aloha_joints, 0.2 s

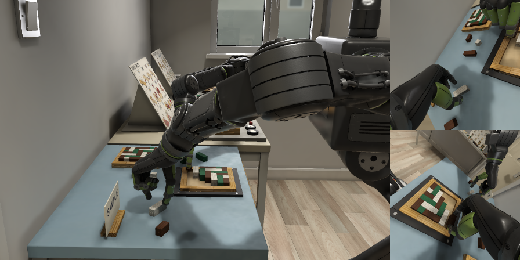R joints 78 36 -88 97 103 -57 -41, 436 -37 47, 0 0 -100, -10 100 0, 16, tips 15 24 124, 15 66 125, 6 45 63, -10 42 56, -22 42 51. L joints 103 51 -123 114 -124 39 -125, 484 174 38, -1 0 -100, -89 45 1, 20, tips 15 -23 124, 15 -71 125, 6 -44 74, -10 -40 66, -21 -39 60. Torso joints 320. Base. Camera 318 911 419, 10 -95 -28, -99 -11 1
[1.793, 0.898, -2.141, 1.990, -2.165, 0.680, -2.189, 0.21, 0.015, -0.023, 0.124, 0.015, -0.071, 0.125, 0.006, -0.044, 0.074, -0.010, -0.040, 0.066, -0.021, -0.039, 0.060, 1.367, 0.621, -1.532, 1.698, 1.806, -0.994, -0.722, 0.17, 0.015, 0.024, 0.124, 0.015, 0.066, 0.125, 0.006, 0.045, 0.063, -0.010, 0.042, 0.056, -0.022, 0.042, 0.051, 0.320, 0.000, 0.000, 0.000]

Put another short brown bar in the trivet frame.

[1.793, 0.899, -2.141, 1.990, -2.165, 0.680, -2.189, 0.21, 0.015, -0.023, 0.124, 0.014, -0.071, 0.125, 0.006, -0.044, 0.074, -0.010, -0.041, 0.066, -0.021, -0.039, 0.060, 1.355, 0.622, -1.535, 1.696, 1.798, -0.987, -0.728, 0.01, 0.016, 0.036, 0.121, 0.017, 0.054, 0.122, 0.006, 0.045, 0.063, -0.010, 0.043, 0.056, -0.022, 0.042, 0.051, 0.320, 0.000, 0.000, 0.000]
